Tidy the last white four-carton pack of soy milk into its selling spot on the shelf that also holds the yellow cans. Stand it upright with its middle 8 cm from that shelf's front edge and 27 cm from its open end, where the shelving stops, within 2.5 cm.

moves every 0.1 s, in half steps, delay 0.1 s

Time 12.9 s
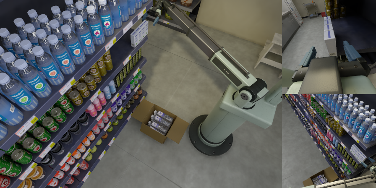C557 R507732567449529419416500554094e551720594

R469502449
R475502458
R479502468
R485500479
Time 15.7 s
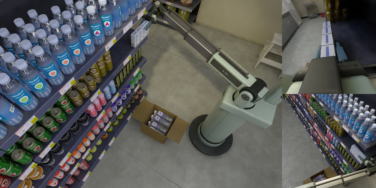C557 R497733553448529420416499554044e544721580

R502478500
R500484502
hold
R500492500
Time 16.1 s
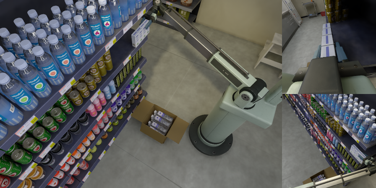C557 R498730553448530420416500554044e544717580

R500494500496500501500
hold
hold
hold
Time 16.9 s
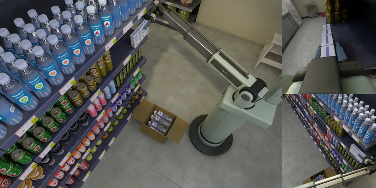C557 R495730550448530420416500554044e542717579

R442498447498498502500
R434498438
R431498435
R431496435
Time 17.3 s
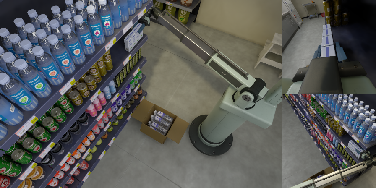C557 R484730540449529419415500553044e531717570

R436498440
R442496445498498500500
R449498453
R457500460
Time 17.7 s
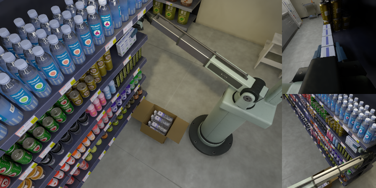C557 R469730526450530419415500553044e518717558

R467506470
R475510479
R485512487
R492512489
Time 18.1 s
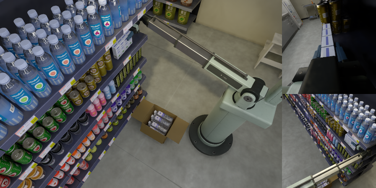C557 R462731520450528418415500552044e511719553

hold
hold
hold
R500504500504500497521
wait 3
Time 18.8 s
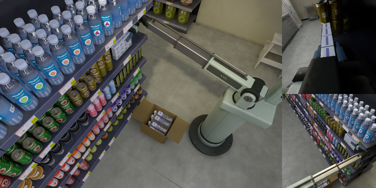C557 R462733519449527418415500553044e511721552

hold
hold
R503500504502500500530
R509498514
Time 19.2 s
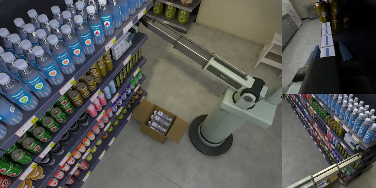C557 R462733519450529418415500553065e510721551

R518498529
R531496549
R540494563
R551492577
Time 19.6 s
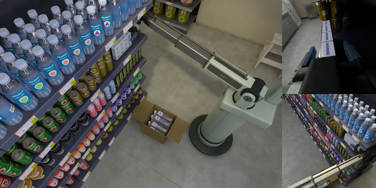C557 R464733524450529419415500553094e514720557

R560492584500502500500
R570492583502510498500
R576492572502516498500
R582494548502522498500
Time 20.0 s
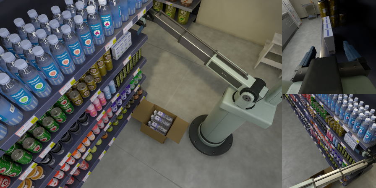C557 R476731540448529419416500554094e526718571

R583496526504524497500
R574498501504520499500
R561500489502514500500
R546500484
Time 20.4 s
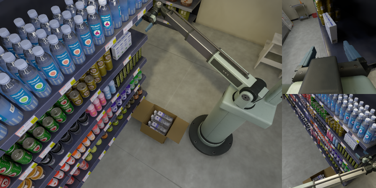C557 R493730549437532429425500566094e548716571

R536498484500504500500
R518500490
hold
hold
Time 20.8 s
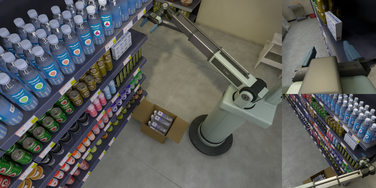C557 R503730546433532433429500571094e557716566

hold
hold
hold
hold
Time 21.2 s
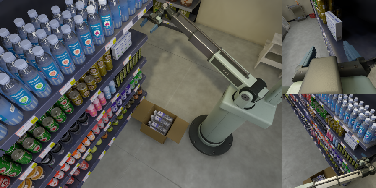C557 R503730546433532433429500571094e557717566

hold
hold
hold
hold
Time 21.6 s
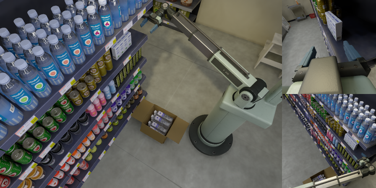C557 R503730546433532433429500571094e557717566

done
